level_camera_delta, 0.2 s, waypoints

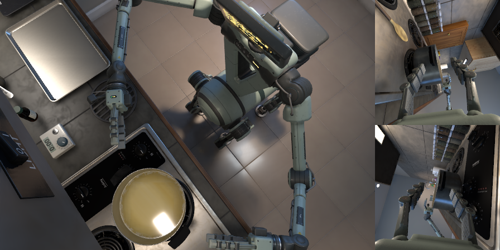R -218 819 143, 9 0 -100, 0 100 0, 70. L 75 819 -148, -100 0 8, 0 -100 0, 69. Camera 1863, 0 97 23, 100 0 0

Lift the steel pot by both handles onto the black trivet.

R501508487 L487508501
